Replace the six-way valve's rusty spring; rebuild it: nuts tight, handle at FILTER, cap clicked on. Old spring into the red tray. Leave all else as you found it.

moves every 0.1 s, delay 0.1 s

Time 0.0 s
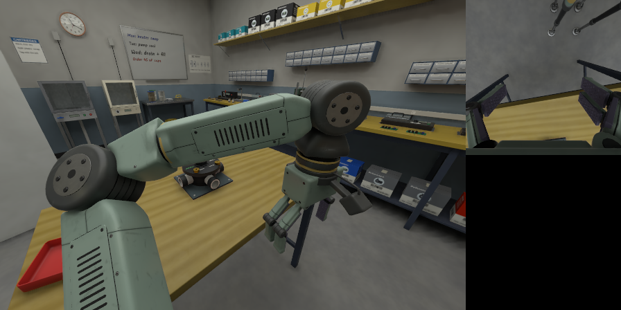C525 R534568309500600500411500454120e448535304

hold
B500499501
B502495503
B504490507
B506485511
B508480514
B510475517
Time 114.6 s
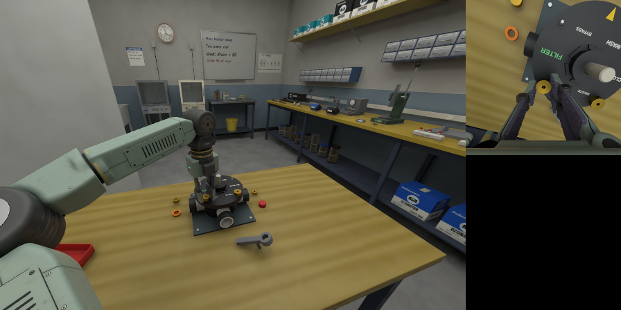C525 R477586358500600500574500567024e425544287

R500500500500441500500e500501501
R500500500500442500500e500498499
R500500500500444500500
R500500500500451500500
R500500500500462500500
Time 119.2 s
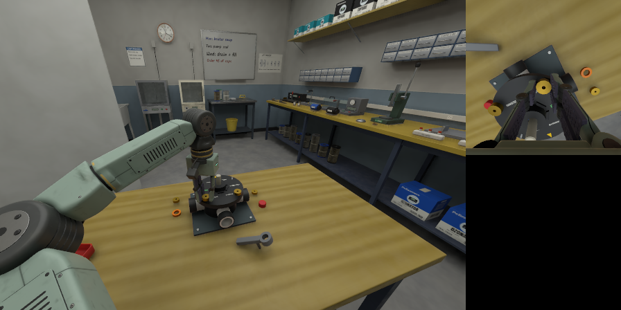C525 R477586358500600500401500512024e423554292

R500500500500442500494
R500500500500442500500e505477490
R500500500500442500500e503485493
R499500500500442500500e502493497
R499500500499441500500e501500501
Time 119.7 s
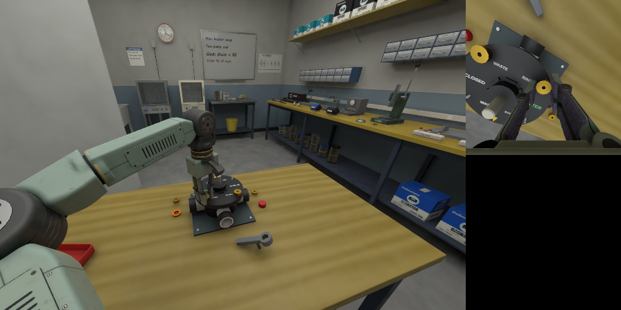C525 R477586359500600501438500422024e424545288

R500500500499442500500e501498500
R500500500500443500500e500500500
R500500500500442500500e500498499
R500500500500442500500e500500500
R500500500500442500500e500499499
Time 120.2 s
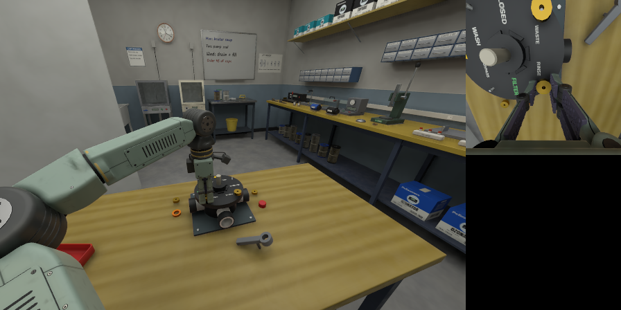C525 R477586359500600500535500406024e425545287

R500499500500441500500e499504501
R500500500500442500500e500499499
R500500500500442500500e500501501
R500500500500441500500e501497499
R500500500500441500500e500501501
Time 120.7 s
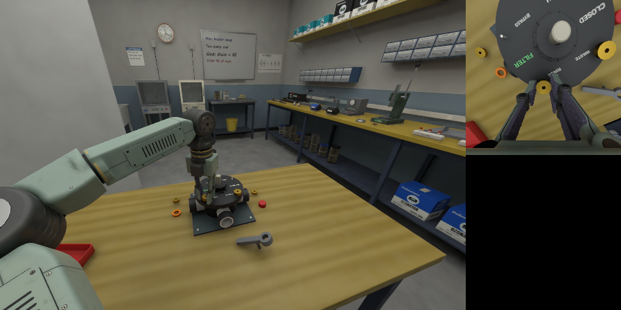C525 R477586358500600500598500482024e425544287

R500500500500442500500e501497499
R500499500500443500500e500501501
R500500500500441500500e500500500
R500500500500442500500e499502501
R500500500500442500500e501498499
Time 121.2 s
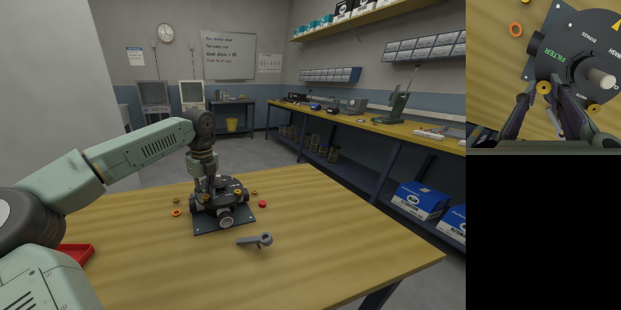C525 R477586358500600500567500575024e424544287

R500500500500441500500e500500500
R500499500500442500500
R500499500500443500500e501498500
R500500500500451500500e500500500
R500500500500462500500
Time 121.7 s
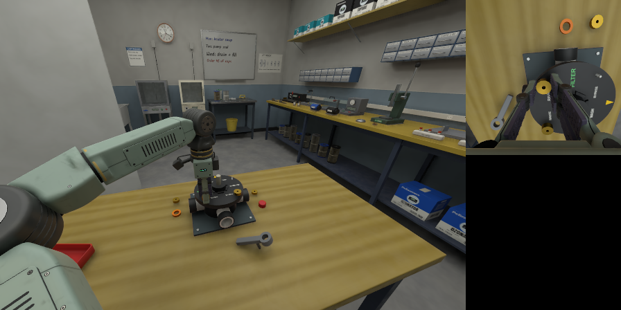C525 R477586358500600500480500598024e425543287

R500500500500478500500
R500500500500491500500
hold
hold
R500500500500506500511
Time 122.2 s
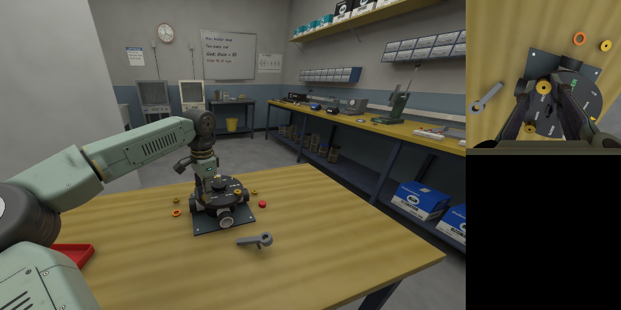C525 R477586358500600500446500584024e425542286

R500500500500514500500
R500499500500530500500
R500500500500545500500e495518509
R500500500500554500500
R499501500500555500500
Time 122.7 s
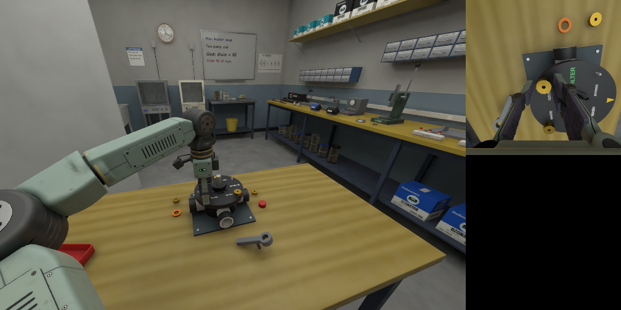C525 R477586358500600500492500600035e424546288

R499500500500556500500
R500500500500556500500
R500500500500556501500e500505503
R500500500500555501500e501500501
R500500500500554500500e501496498
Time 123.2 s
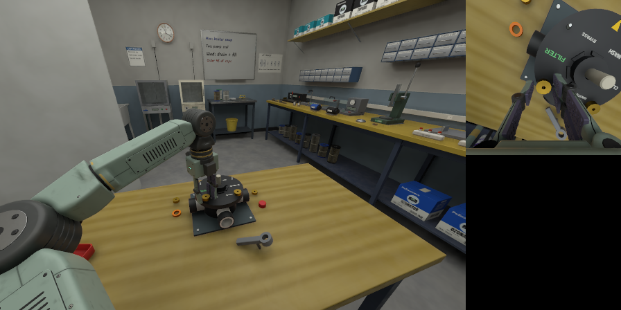C525 R477586358500600500573500568035e423553291

R500500501500555500500
R500500500500555500500e500498499
R500500500500556500500
R500500500500555500500e500498499
R500500500500555500500e500499499
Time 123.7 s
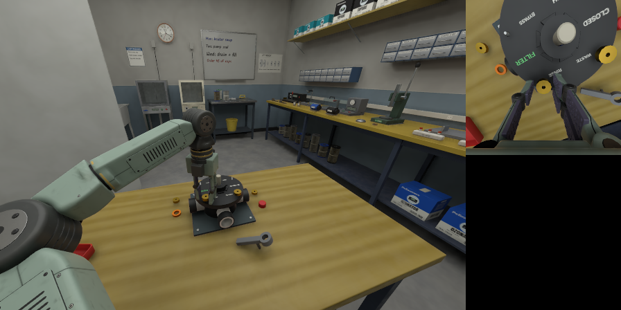C525 R477586358500600500595500468035e423553292

R500500500500554500500e500500500
R500500500500556500500e500499499
R500500501500556500500
R500499500500556500500e500498499
R501500500500556500500e500501501
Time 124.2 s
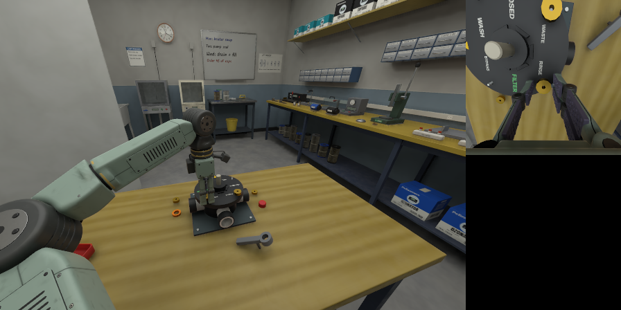C525 R477586358500600500527500404035e423553292

R500500500500555500500e500498499
R500500500500555500500e500500500
R500500500500554500500e500502501
R500500500500548500500e500498499
R500500500500537500484
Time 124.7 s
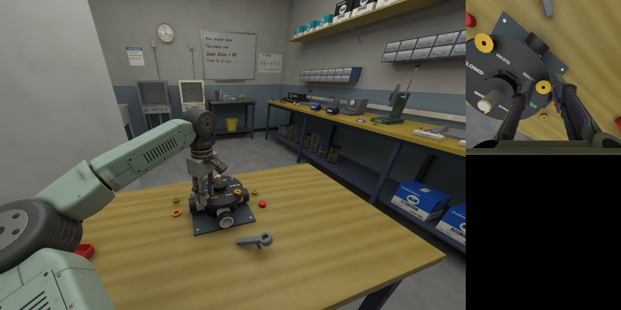C525 R477586358500600500443500418035e423553292

R500500500500517500500
R501501500500495500500e501496498
R500500500500471500500e502487494
R500500500500455500500
R500500500500447500500
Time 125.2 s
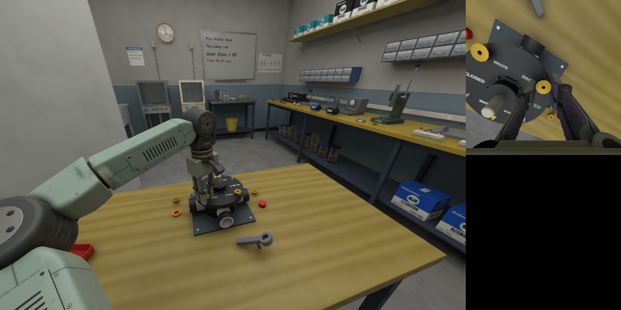C525 R477586358500600500437500422024e423551290

R500500500500444500494
R500500500500445500500e502492496
R500500500500444500500
R500500500500445500500e501498499
R500500500500444500500e500499499
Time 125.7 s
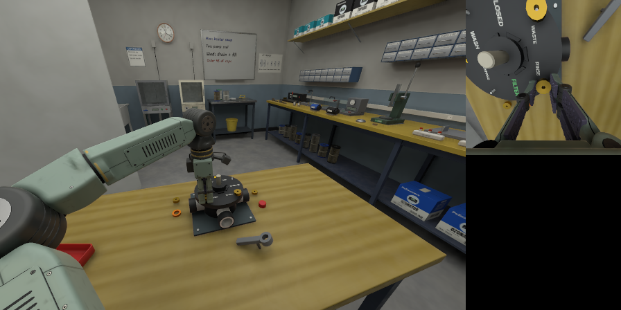C525 R477586358500600500530500404023e425544287

R500500500500444500500e498506503
R500500500500444500500e500500500
R500500500500444500500e499503501
R500500500500443500500e501498499
R500499500500444500500e499502501
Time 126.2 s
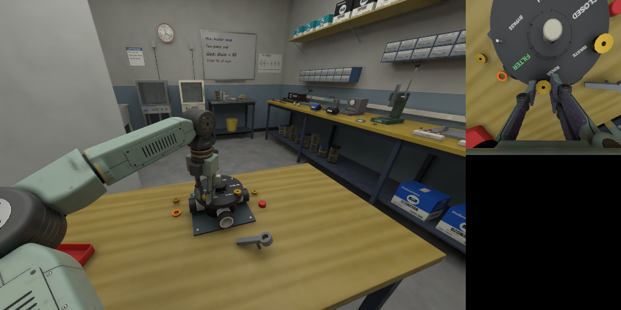C525 R477586358500600500596500472023e424545287

R500499500500445500500e500498499
R500499500500445500500e499503501
R500499500500444500500
R500499500500444500500e500501500
R500499500500445500500e500498499
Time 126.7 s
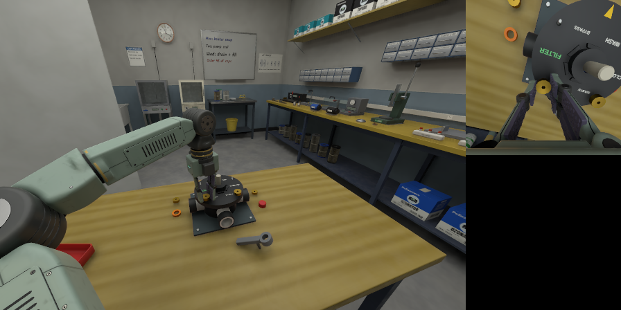C525 R477586358500600500582500557023e425544287

R500500500500445500500e499503502
R500499500500444500500e501497499
R500499500500445500500e501498499
R500498500500445500500e502496499
R500499500500453500500
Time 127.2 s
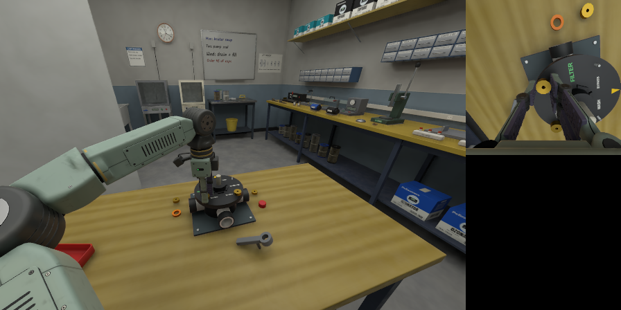C525 R477585358500600500490500599023e425544287

R500499500500461500500
R500499500500478500500
R500500500500492500500
R500500500
R500500500500500500500
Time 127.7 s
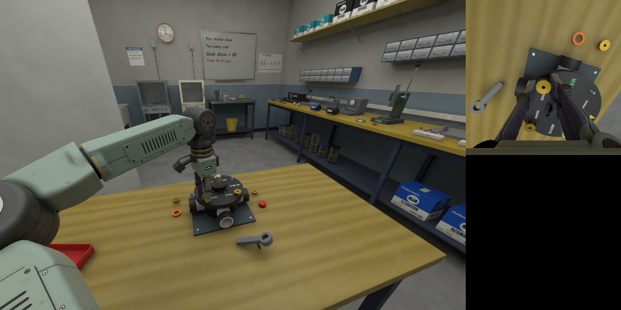C525 R477585358500600500447500585023e426540285

R500498500
R500494500
R501488498500503500500
R504485490500517500500e498502499
R507485481500533500500e494507498
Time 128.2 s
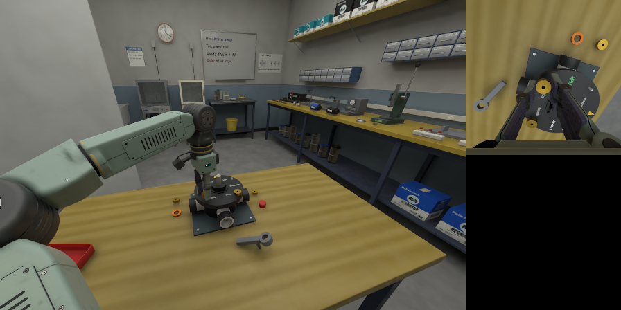C525 R478582358500600500450500586023e426539285

R510489474500545500500e490512497
R511494470499551500500e490516499
R512501470499552500500e490520502
R511506471499553500500e490524504
R510513474499553500500e490519500
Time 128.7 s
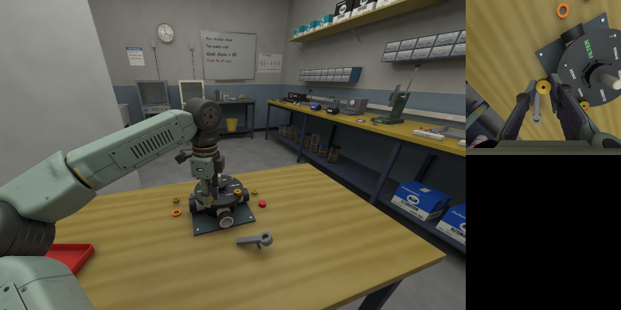C525 R482578345500600501521499598023e422546284

R509520478499553500500e491516498
R507526483500553500500e492510494
R505529487500553500500e492509493
R503530491500553500500e493512496
R503532494500553500500e494510496
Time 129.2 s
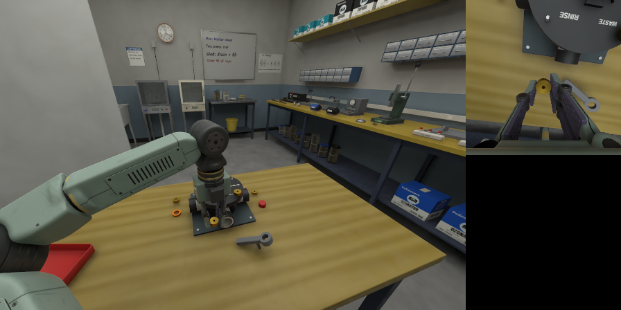C525 R487591334500600500595500532023e417553283

R502532496500552500500e494517500
R501532497500552500500e495513499
R501529498499543499500e495513499
R500524499500532500500
R500517500500518500500
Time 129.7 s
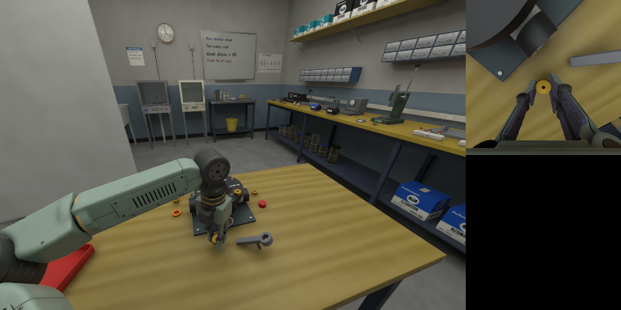C525 R487606333500600500587500450023e414560282

R500510500500507500500
R500505500
hold
R500500500
hold
R500500500500500500515
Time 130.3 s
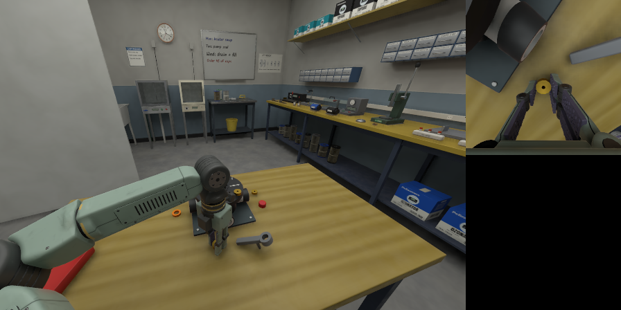C525 R487610333500600500581500441023e414564282

hold
hold
hold
hold
hold
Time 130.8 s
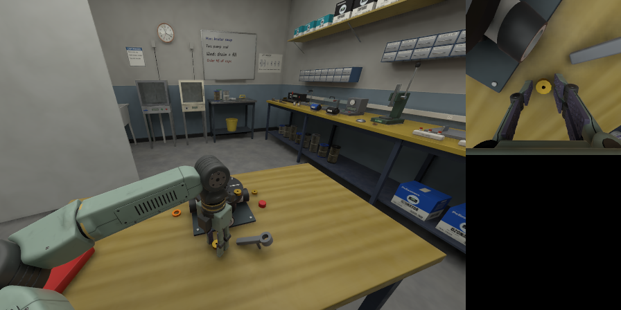C525 R487610333500600500581500441039e414564282

R500490500
R500480500500503500500
R500469501500518500500e505481498
R501465502500535500500e506482501
R502464504500547500500e508482503
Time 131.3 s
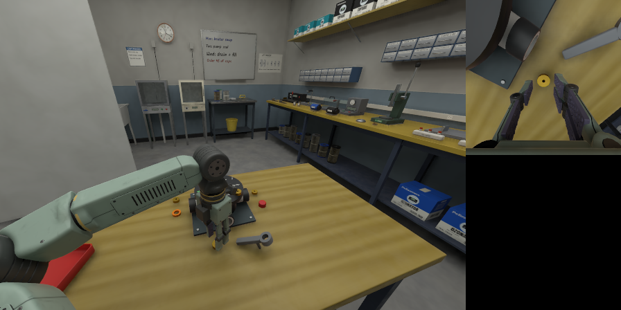C525 R487603333500600500575500434039e415560282

R503466506500551500500e509486507
R504468509500551500500e511485508
R506469512500552500500e513487513
R509474517500551500500e515493519
R511477521500552500500e518491521
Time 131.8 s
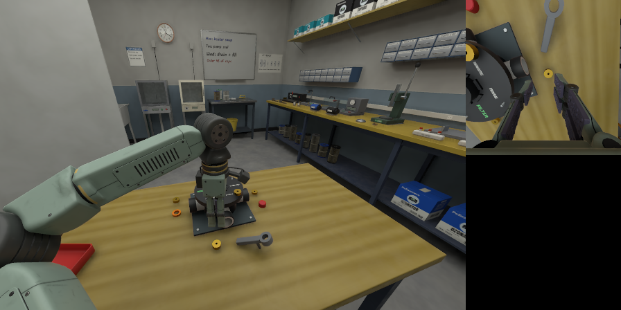C525 R489584337500600500489500401039e420552286

R513483526500552500500e520493523
R514488528501553500500e521492522
R515495530501552500500e520501525
R515499530501552500500e521497522
R516502531501552500500e522501523
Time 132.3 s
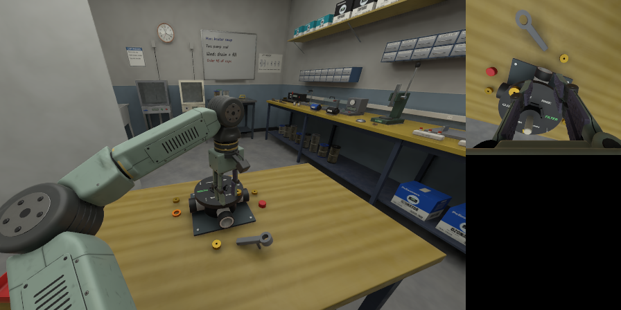C525 R497577351500600500414500449039e429549297

R515503530501550500500e521505523
R515508530501549500500e521503520
R513514527501543500500e517504516
R508518517501528500500
R503518507
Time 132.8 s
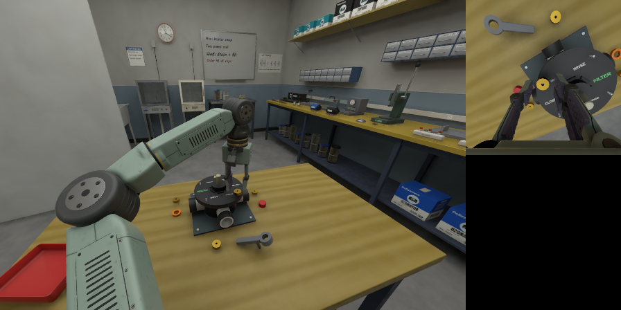C525 R504581366500600500404500529039e440550308

R500515501
R500510499500500500476
hold
hold
hold
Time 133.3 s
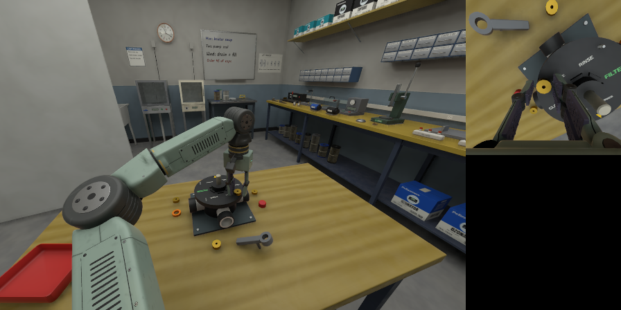C525 R504587366500600500406500534031e440554310

R500500500
hold
hold
hold
hold
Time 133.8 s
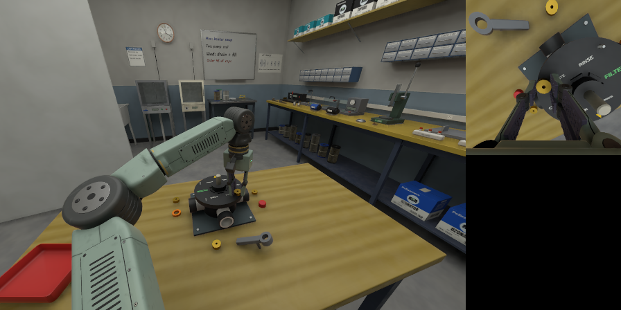C525 R504587366500600500406500534024e440554310

hold
R500500500500494500500
R500500499500485500500
R500500499500468500500
R499500499500452500500
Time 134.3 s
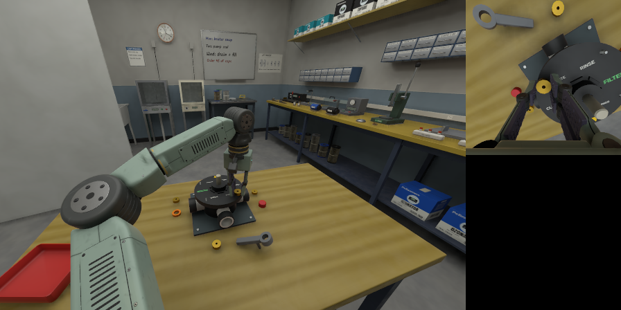C525 R504587366500600500403500525023e440553309

R500500499500443500500
R500500499500441500500
R500500499500442500500
R500500499499441500500e502489495
R500500499499440500500e501494498
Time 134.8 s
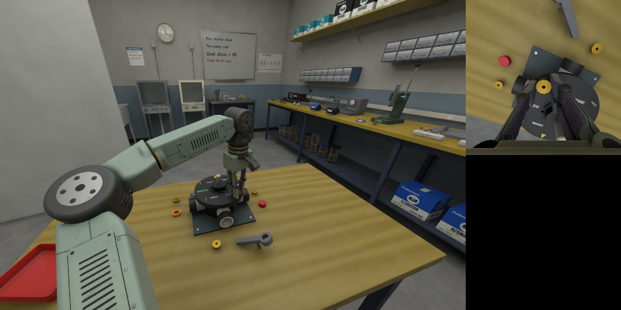C525 R504587367500600500430501429023e440546306

R500500499500441500500e501495498
R500500499500442500500e501499500
R500500500499441500500e501499500
R500500500499442500500e500502501
R500500500500441500500e500500500
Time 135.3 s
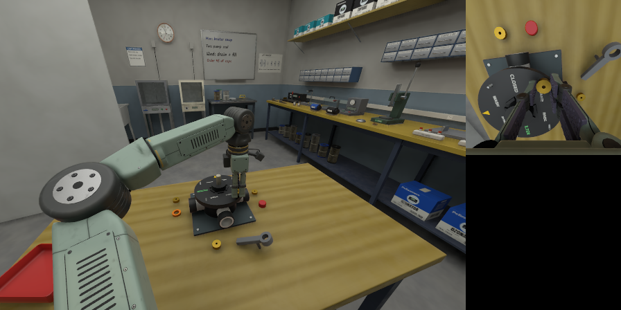C525 R504587366500600500526500403023e440545305

R501500500500441500500e500503502
R501500500500440500500e500499500
R500500500500441500500e500502501
R500500500500440500500
R500500500500442500500e500500500
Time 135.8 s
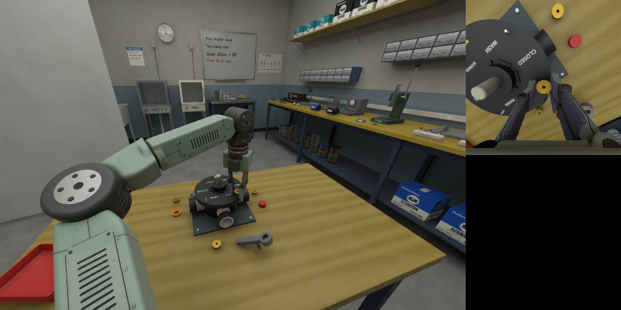C525 R504586366500600500596500473023e440545305

R500500500500440500500e500498499
R500500501500441500500e499504502
R500500501500440500500e500499499
R500500501500442500500e499502501
R500500501500441500500e500498499
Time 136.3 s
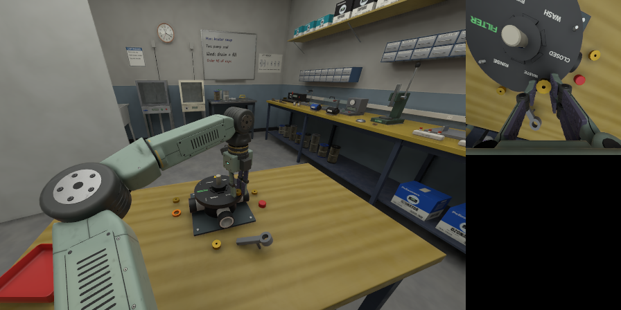C525 R504586366500600500571500570023e440545305

R500500500500442500500e500502501
R500500500500443500500e500499499
R500500500500451500500
R499500500500460501500
R499500500500477501500
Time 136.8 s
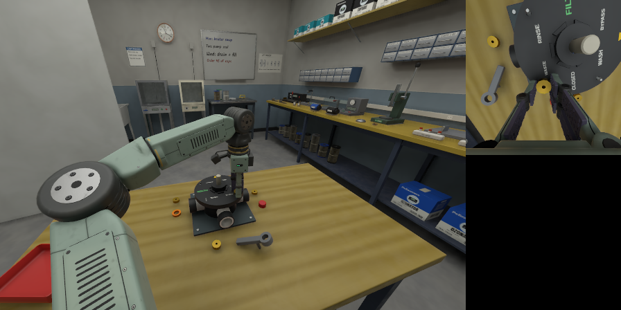C525 R504587366501600500491500600023e440544304

hold
hold
hold
R499500500500506500511
R499500500500514500500
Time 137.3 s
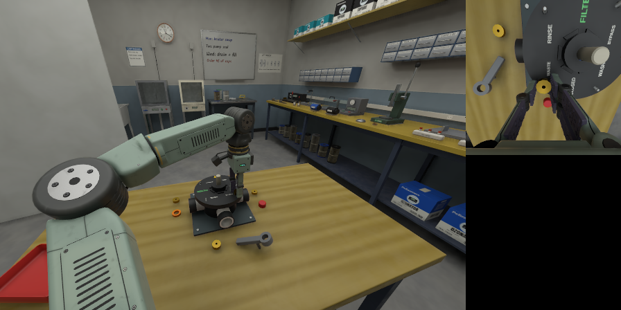C525 R504587366500600500472500596024e441541303

R500500500500531500500
R501500500500547500500e498517509
R500500500500555500500
R499501500500557500500
R499500500500557500500
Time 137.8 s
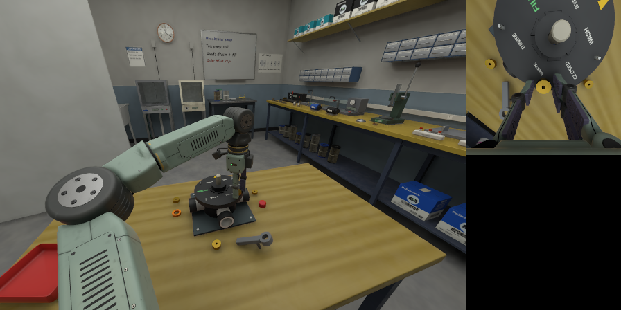C525 R504586366500600500530500595035e440547306

R500500500500558500500
R500500500500557500500
R500500501501556500500e500503502
R500500500501556500500
R500500500500558500500e500498499
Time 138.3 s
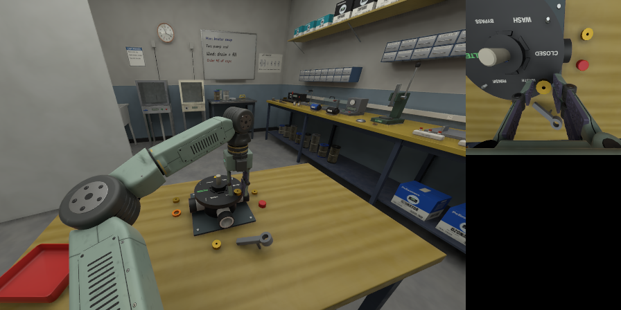C525 R504587366500600500599499515035e439554309

R500501500500558500500e501499500
R500500501500557500500
R500500500500557500500e500499500
R501500500500556500500
R500500500501558500500e500500500
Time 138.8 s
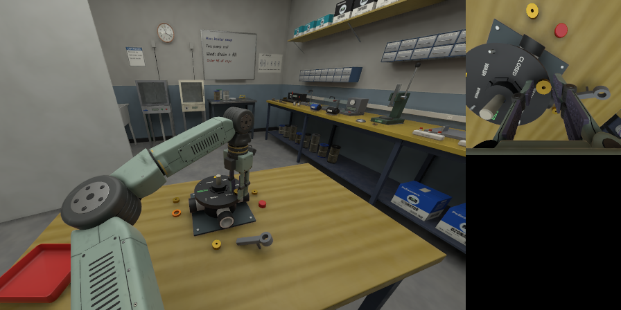C525 R504587366500600500565500424035e440554309

R500501500500557500500e500498499
R500500500500556500500
R501499500500557500500e500500500
R500500500500558500500e500499499
R500500500500556500500e500499499
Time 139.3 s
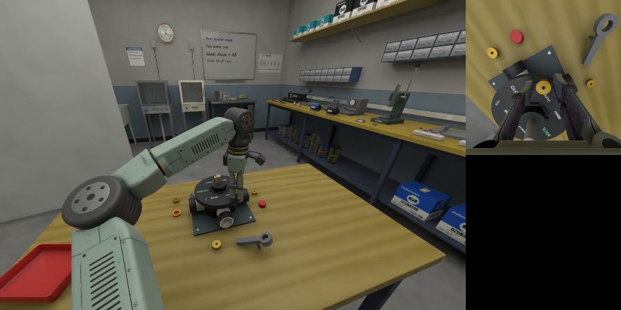C525 R504587366500600500479500402035e440554310

R500500500500557500500e500497498
R500500500500557500500
R500500500500556500500e500500500
R500500500500557500500e500499500
R500500500500557500500
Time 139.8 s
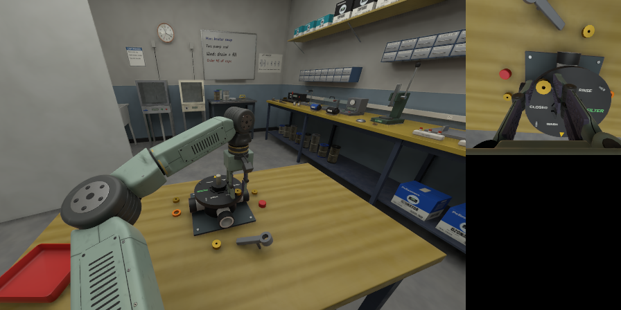C525 R504587366500600500403500474035e440554309

R500500499500557500500
R500501500500549500500e500503501
R500500500500538500484e500493497
R500499500500517500500
R500499500500495500500
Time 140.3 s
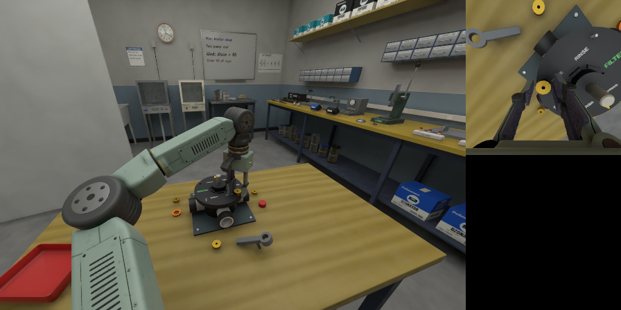C525 R504587366500600500416500554033e440554310

R500500500500470500500
R500500500500452500500
R500500500500444500500
R500500500500442500494e502481491
R500500500500443500500
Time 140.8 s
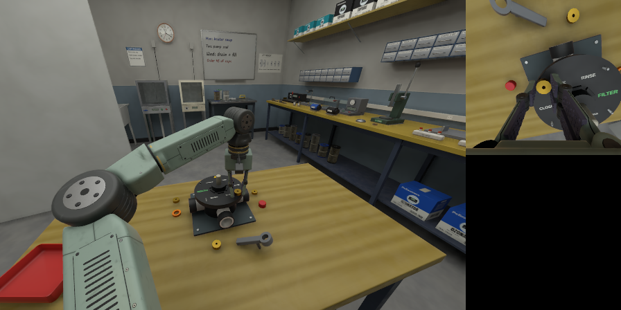C525 R504587366500600500401500490024e440550307

R500500500500443500500e502490496
R500500500500442500500e501496499
R500500500500441500500e500501501
R499500500500442500500e500500500
R499500500500442500500e501497499
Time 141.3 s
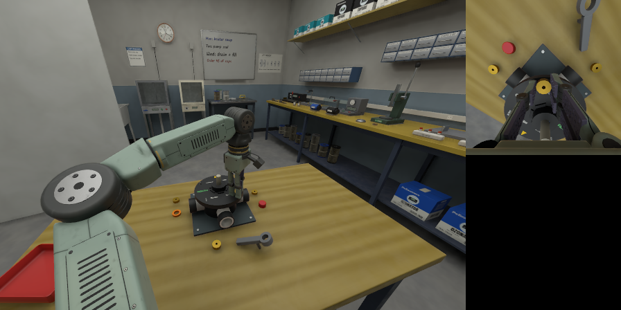C525 R504587366500600500457500410024e440545305

R500500500500441500500e500499499
R500500500500443500500e500500500
R500500500500442500500e499503501
R500500500500442500500e500500500
R500500500500441500500e499502500
